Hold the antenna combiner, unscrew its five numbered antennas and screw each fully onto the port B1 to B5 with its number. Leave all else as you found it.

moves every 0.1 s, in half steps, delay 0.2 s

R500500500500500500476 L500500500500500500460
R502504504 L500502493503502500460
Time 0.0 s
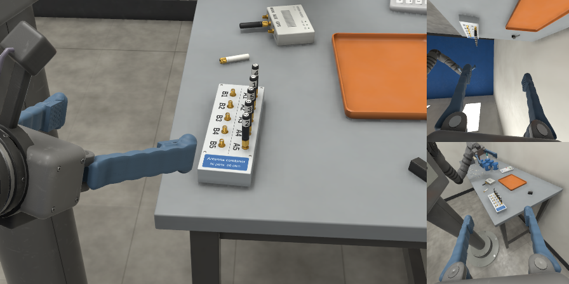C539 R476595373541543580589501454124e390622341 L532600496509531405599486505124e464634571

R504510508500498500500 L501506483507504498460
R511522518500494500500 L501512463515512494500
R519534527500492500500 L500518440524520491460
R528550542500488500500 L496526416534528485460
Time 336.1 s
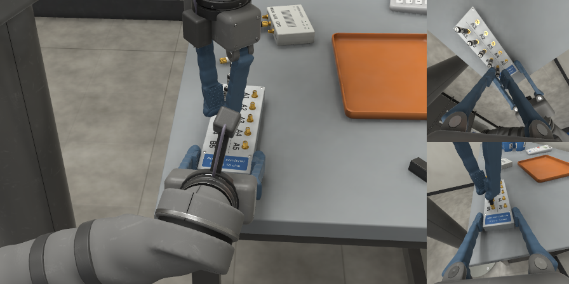C539 R501645420513542590599500485069e411639363 L499632427500600500572500431013e533533495

L500500500500358500500
L500500500501358498500
L500500500501358498500e506518502
L500500500501356498500e505518504
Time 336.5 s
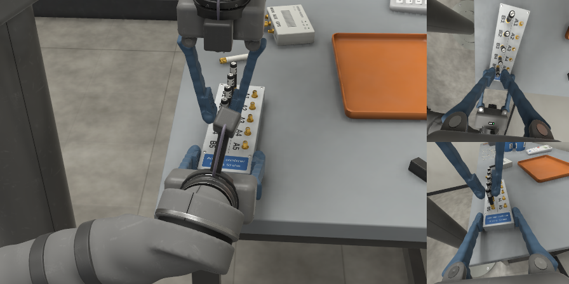C539 R501645420513542590599500485069e411639363 L499632427500600500600500510013e534537496

L500500500500358500500
L499500502500358500500
L500500500498358499500
L500500500500358500500
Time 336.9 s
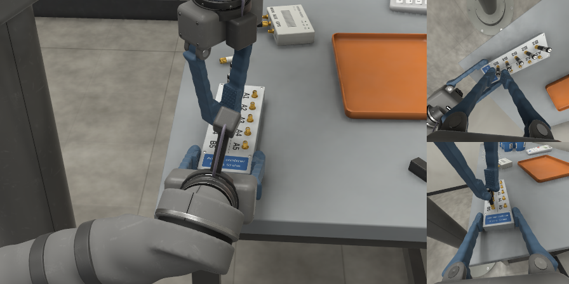C539 R501645420513542590599500485069e411639363 L499632427500600500558500582013e535541497

L500500500500358500500
L500500500500358500500
L500500500500366500500
L500500500501404498500
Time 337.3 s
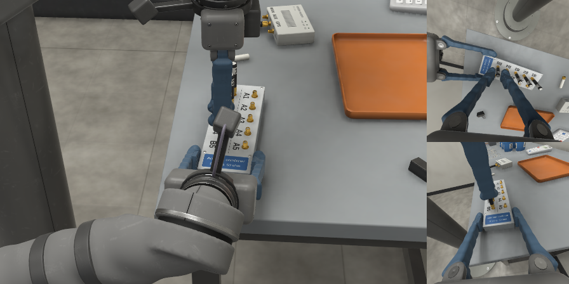C539 R501645420513542590599500485069e411639363 L499632427500600500476500597013e537547499

hold
L498500499500484500500
hold
hold
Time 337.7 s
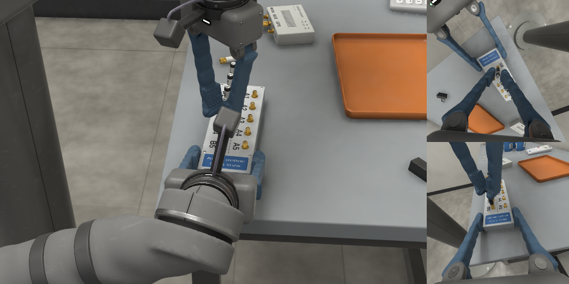C539 R501645420513542590599500485069e411639363 L499632427500600500430500572013e537550499

L500500500500500500487
hold
hold
hold
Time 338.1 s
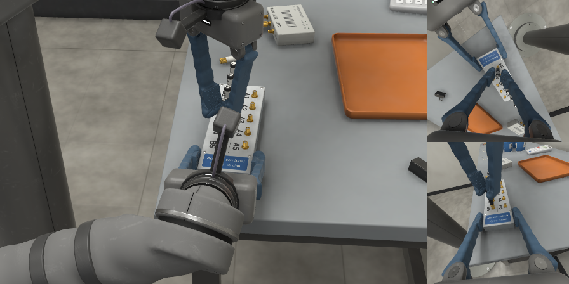C539 R501645420513542590599500485069e411639363 L499632427500600500430500571013e537550499

L500500500500508500500
L500500500500548500500
L500500500500594500500
L500500500500628500500e493462492
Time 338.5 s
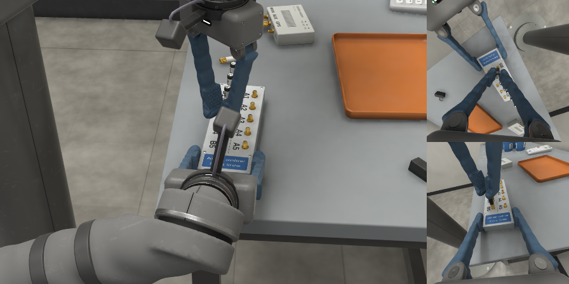C539 R501645420513542590599500485069e411639363 L499632427500600500432500573008e537550499

L500500500500640500500e492458491
L500500500500642500500
L500500500500642500500
L500500500498642499500
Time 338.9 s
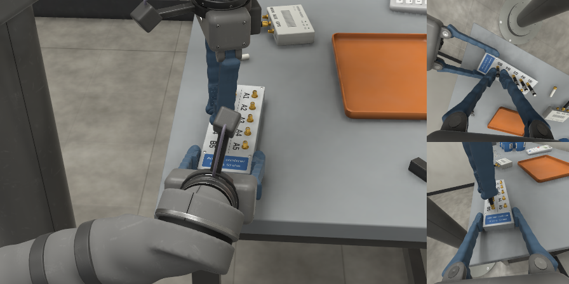C539 R501645420513542590599500485069e411639363 L499632427500600500499500600008e536544498

L500500500498642499500
L500500500500642500500
L501500498500642500500
L501500498500642500500
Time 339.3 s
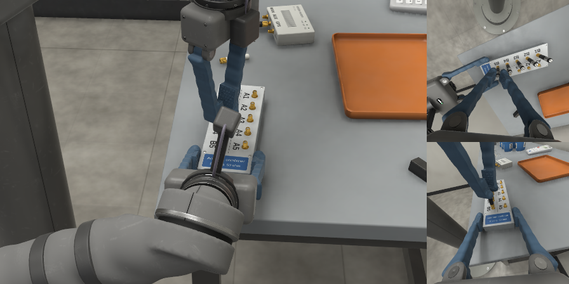C539 R501645420513542590599500485069e411639363 L499632427500600500575500566008e535539497

L500500500500642500500
L500500500500642500500
L498500499500642500500
L498500499500642500500
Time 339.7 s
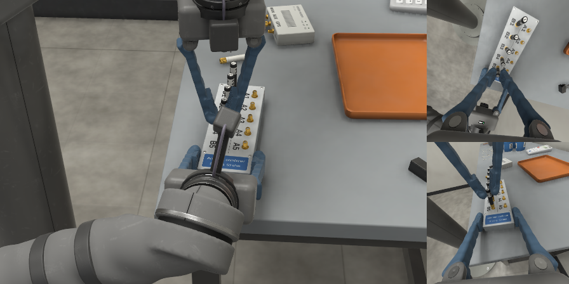C539 R501645420513542590599500485069e411639363 L499632427500600500599500487008e533535496

L498500499500642500500
L498500499499642502500
L498500499499642502500
L498500499500642500500
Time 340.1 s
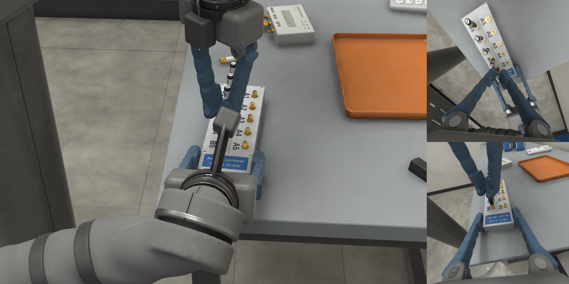C539 R501645420513542590599500485069e411639363 L499632427500600500546500411008e532531495

L498500499500642500500
L498500499500644500500
L500500500500644500500
L500500500500642500500
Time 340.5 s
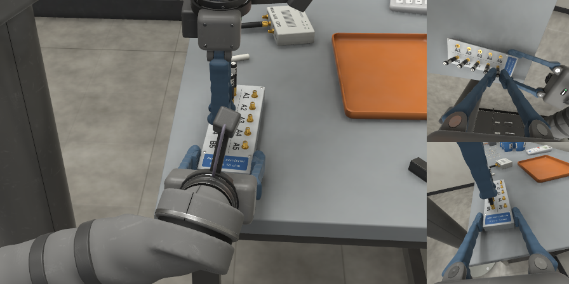C539 R501645420514542590599500485069e411639363 L499632427500600500473500404008e531529494

L500500500500634500500
L500500500500594500500
L500500500500550500500
hold
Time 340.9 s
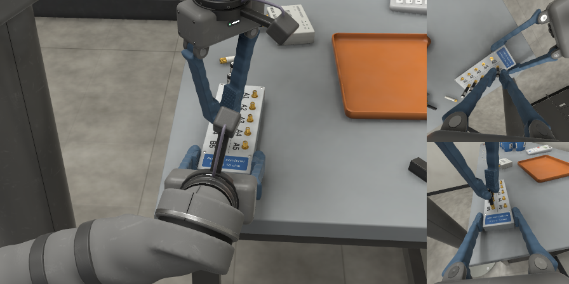C539 R501645420513542590599500485069e411639363 L499632427500600500411500455008e530527493

hold
hold
L500500500500500500510
L500500500500500500505
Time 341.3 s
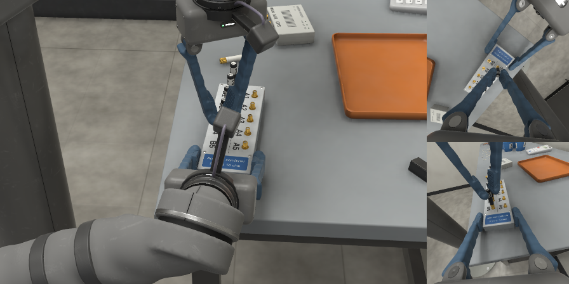C539 R501645420513542590599500485069e411639363 L499632427500600500405500468008e530527493

hold
hold
L500500500500492500500
L500500500500452500500e498496499
L500500500500406500500
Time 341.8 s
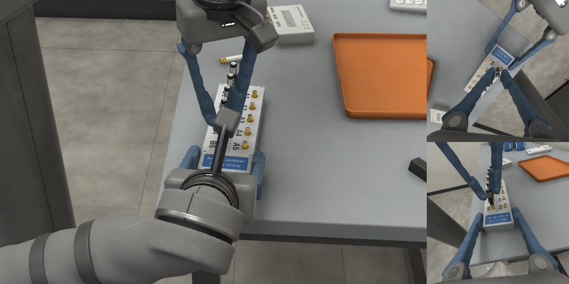C539 R501645420513542590599500485069e411639363 L499632427500600500406500467013e530527493

L500500500500372500500
L499500502500360500500
L500500500500358500500
L500500500500358500500
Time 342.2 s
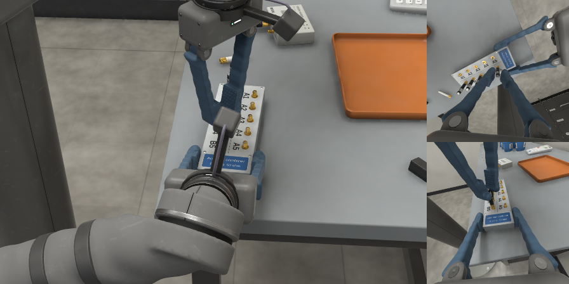C539 R501645420513542590599500485069e411639363 L499632427500600500445500416013e530528494

L500500500500358500500
L500500500500358500500
L499502502500358500500
L498502499500358500500
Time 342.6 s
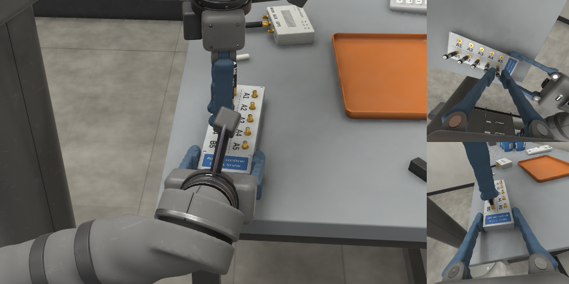C539 R501645420513542590599500485069e411639363 L499632427500600500527500404013e532530494

L500500500500358500500
L500500500500358500500
L500500500500358500500
L500500500500358500500
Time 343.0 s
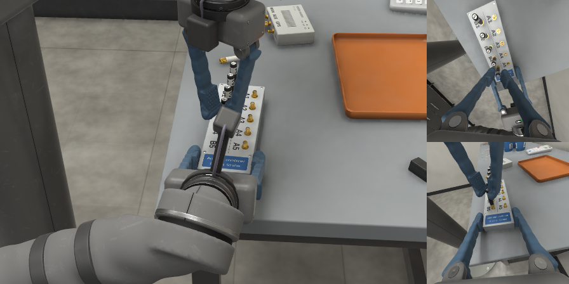C539 R501645420513542590599500485069e411639363 L499632427500600500591500458013e533534496

L500500500501358498500e505516504
L500500500501358498500e506516502
L500500500501358498500e505518504
L500500500500358500500
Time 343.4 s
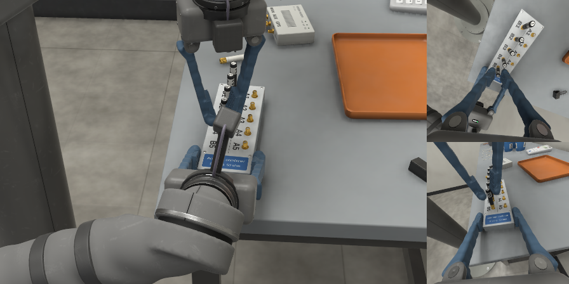C539 R501645420513542590599500485069e411639363 L499632427500600500587500550013e534537496

L500500500500358500500
L500500500500358500500
L500500500500358500500
L500500500501358498500
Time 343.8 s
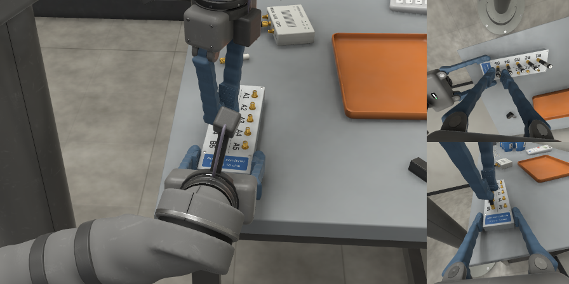C539 R501645420513542590599500485069e411639363 L499632427500600500529500596013e536542498

L500500500501358498500
L500500500500364500500
L500502500500404500500
hold
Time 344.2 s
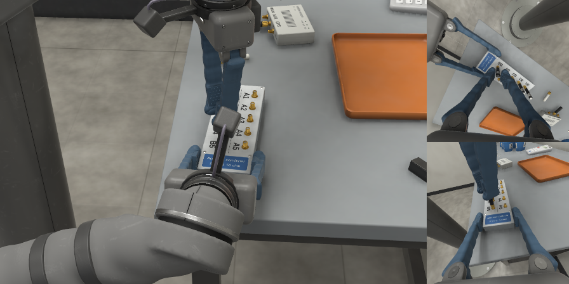C539 R501645420513542590599500485069e411639363 L499632427500600500447500585013e537548499

hold
L500500500500498500500
hold
L500500500500500500487
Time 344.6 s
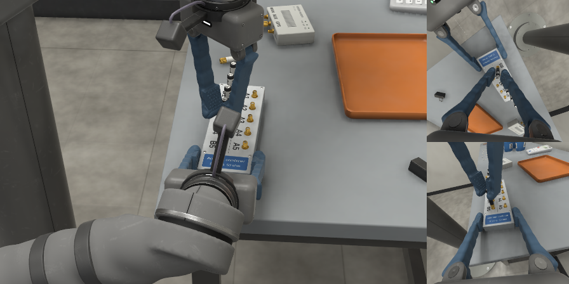C539 R501645420513542590599500485069e411639363 L499632427500600500430500572013e537550499

hold
hold
hold
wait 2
L500498500500508500500
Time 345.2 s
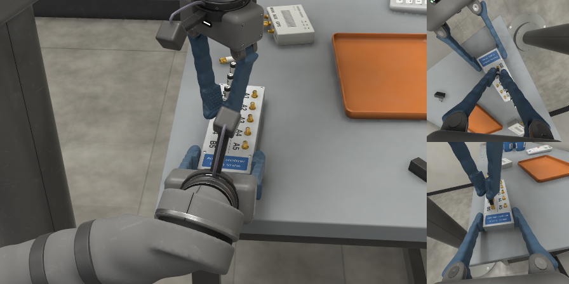C539 R501645420513542590599500485069e411639363 L499632427500600500430500572008e537550499

L500498500500548500500
L500498500500594500500
L500500500500626500500e492462494
L500500500500638500500
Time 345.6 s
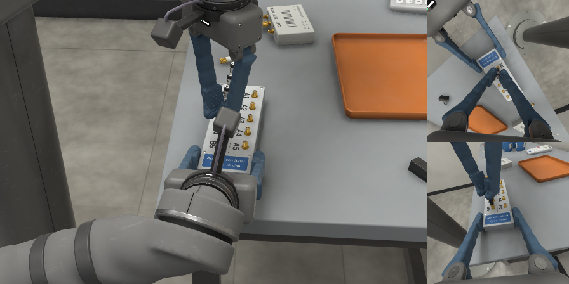C539 R501645420513542590599500485069e411639363 L499632427500600500458500591008e537548499

L500500500498640499500
L500500500498642499500
L500500500498642499500
L500500500500642500500
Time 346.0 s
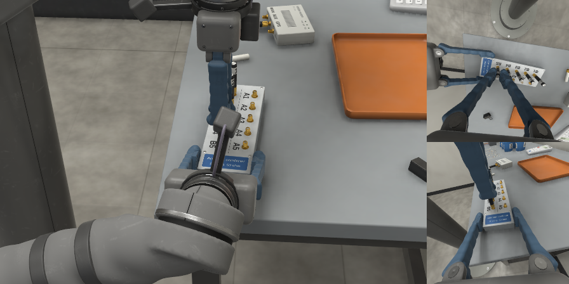C539 R501645420513542590599500485069e411639363 L499632427500600500530500595008e536542497

L500500500500642500500
L500500500500642500500
L500500500500642500500
L498500499500642500500
